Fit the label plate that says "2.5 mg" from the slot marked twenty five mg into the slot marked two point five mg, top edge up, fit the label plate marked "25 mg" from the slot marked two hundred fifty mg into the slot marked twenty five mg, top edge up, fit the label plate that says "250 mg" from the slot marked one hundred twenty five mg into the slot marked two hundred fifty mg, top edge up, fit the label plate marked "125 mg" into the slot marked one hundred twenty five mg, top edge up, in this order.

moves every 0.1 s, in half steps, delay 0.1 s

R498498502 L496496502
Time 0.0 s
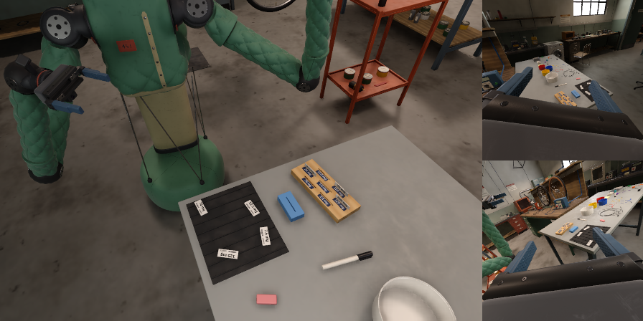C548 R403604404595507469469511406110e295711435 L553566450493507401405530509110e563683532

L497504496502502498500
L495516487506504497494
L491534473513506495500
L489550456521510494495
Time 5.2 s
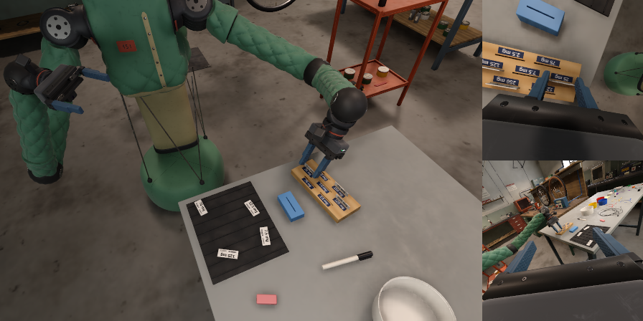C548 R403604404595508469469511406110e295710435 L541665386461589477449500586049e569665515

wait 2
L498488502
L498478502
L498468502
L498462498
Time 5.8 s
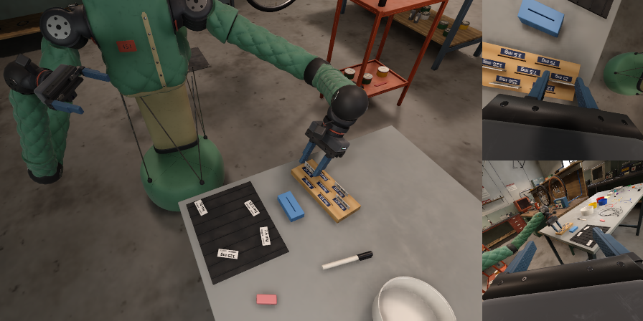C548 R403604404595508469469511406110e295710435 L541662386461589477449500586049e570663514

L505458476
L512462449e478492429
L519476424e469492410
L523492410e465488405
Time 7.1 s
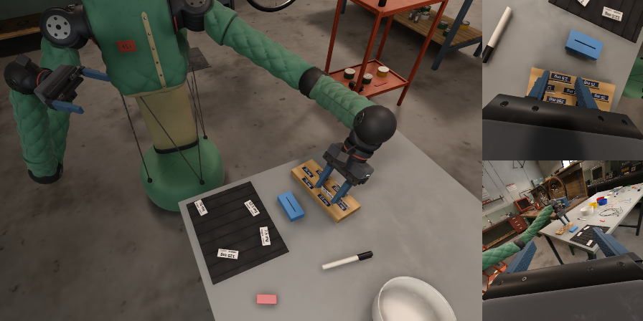C548 R403604404595508469469511406110e295710435 L549660361461589477449500586049e561660490

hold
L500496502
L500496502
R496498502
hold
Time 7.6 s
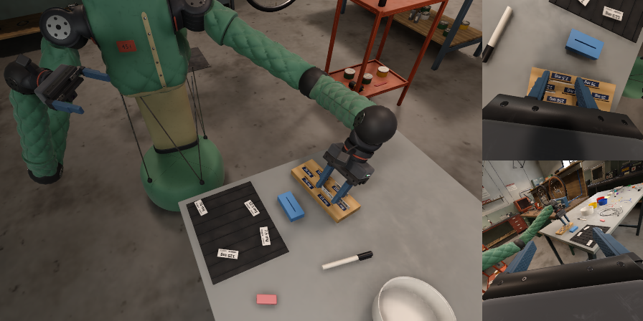C548 R403604404595508469469511406110e295710435 L549661361461589477449500586049e561660490

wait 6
L498496502
L498496502498500504500
L498498502495500507500
L498502502493500509500
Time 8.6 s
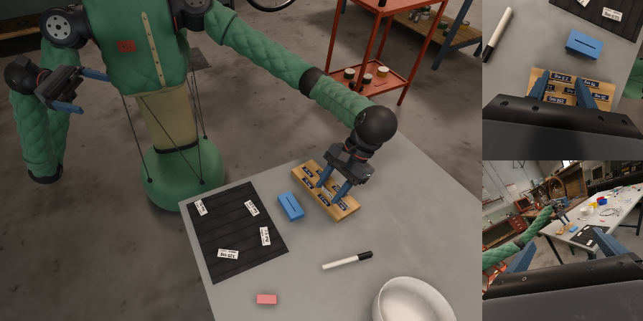C548 R403604404595508469469511406110e294710435 L549661361459588475449500586049e561661491

L496502500491500511500
L496502502493500511500
L498500502495500507500
L498502502498500504500
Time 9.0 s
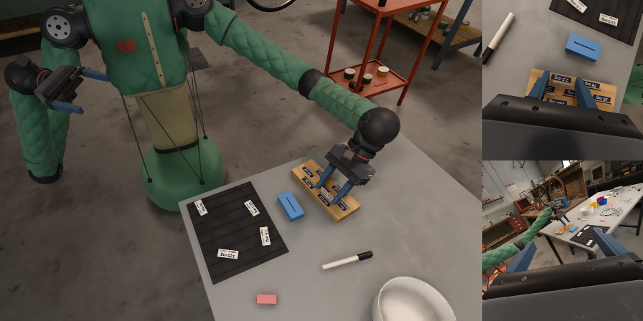C548 R403604404595508469469511406110e294710435 L549662361453583471449501586049e561664493

L498504502
L498504502
L498504502
L498504502
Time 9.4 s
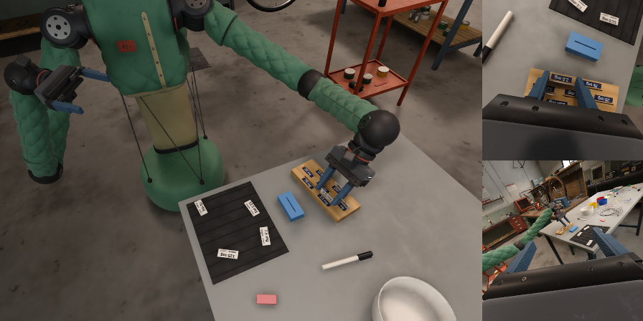C548 R403604404595508469469511406110e294710435 L549663361452583471449501586049e561664493

L498504502
L498506500
L498504500
hold
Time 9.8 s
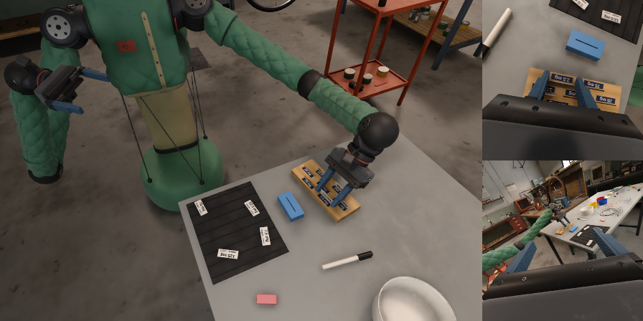C548 R403604404595508469469511406110e294710435 L549665360452583471449501586049e561665494

hold
L498498502500500500512
hold
hold
hold
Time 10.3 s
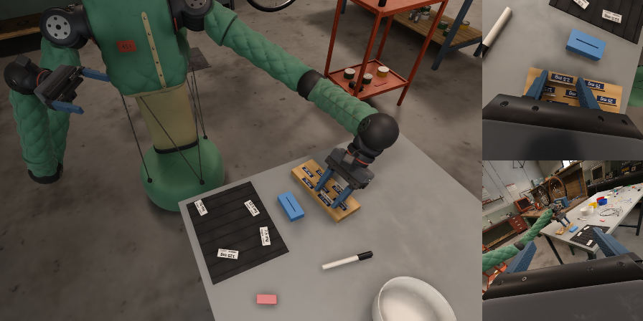C548 R403604404595508469469511406110e294710435 L549665361452583471449500586061e561665494

R498496502
hold
hold
hold
L498482502
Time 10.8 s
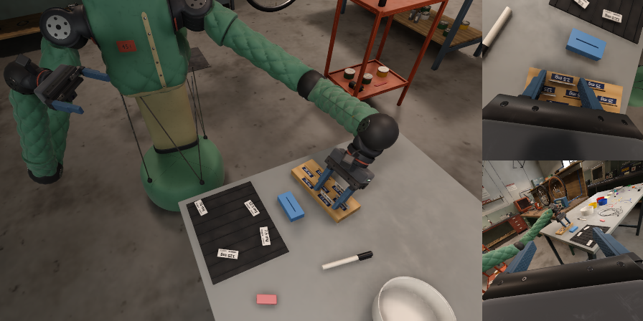C548 R403604404595508469469511406110e295710435 L549665361452583471449500586061e561665494

L500468504
L513454512501500494500
L528454519505500491500
L545470530510500487500
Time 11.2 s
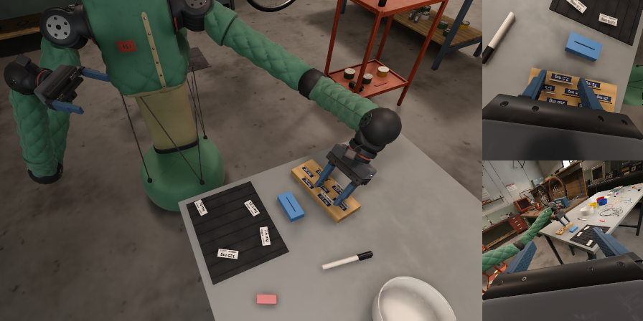C548 R403604404595508469469511406110e295710435 L550660361453583471449501586061e562663493

L552494534510500485500
L537512527507500489500
L516516514
L502512504
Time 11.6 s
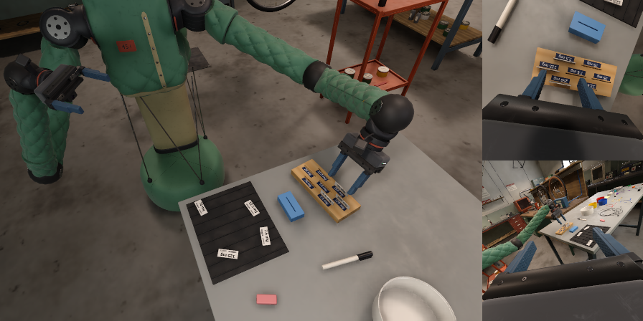C548 R403604404595508469469511406110e294710435 L560659367461589477449500586061e566657497

hold
hold
hold
hold
L498506502
